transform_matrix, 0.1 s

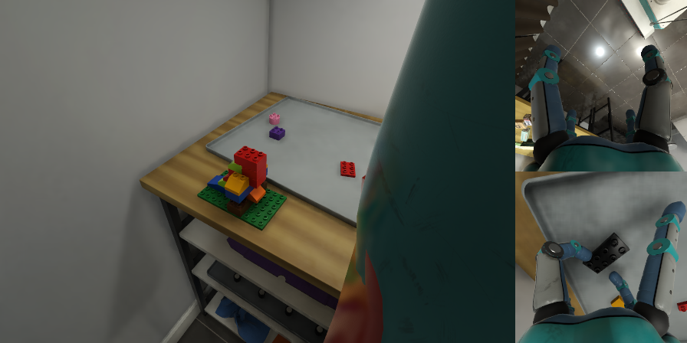R 3 -736 17, 1 0 -100, 85 53 1, 38, tips 0 -25 111, 92 0 112, 0 26 111, -94 0 110. L 98 518 186, 0 0 -100, 0 -100 0, 126, tips 0 73 123, 73 0 123, 0 -73 123, -73 0 123. Base. Head -58 40. Camera 120 -72 375, 41 -65 -64, -85 -53 0
right matrix: -0.527 0.850 0.005 0.003 0.850 0.527 0.001 -0.736 -0.002 0.005 -1.000 0.017; gripper: 0.038; thumb: 0.000 -0.025 0.111; index: 0.092 0.000 0.112; middle: 0.000 0.026 0.111; ring: -0.094 0.000 0.110
left matrix: 1.000 0.000 0.001 0.098 0.000 -1.000 0.002 0.518 0.001 -0.002 -1.000 0.186; gripper: 0.126; thumb: 0.000 0.073 0.123; index: 0.073 0.000 0.123; middle: 0.000 -0.073 0.123; ring: -0.073 0.000 0.123
base: 0.000 0.000 0.000
head: -1.011 0.697

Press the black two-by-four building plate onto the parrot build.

right matrix: -0.527 0.850 0.005 0.002 0.850 0.527 -0.001 -0.736 -0.003 0.004 -1.000 0.012; index: 0.096 0.000 0.109; ring: -0.096 0.000 0.109
left matrix: 1.000 0.000 0.000 0.098 0.000 -1.000 0.002 0.518 0.000 -0.002 -1.000 0.185
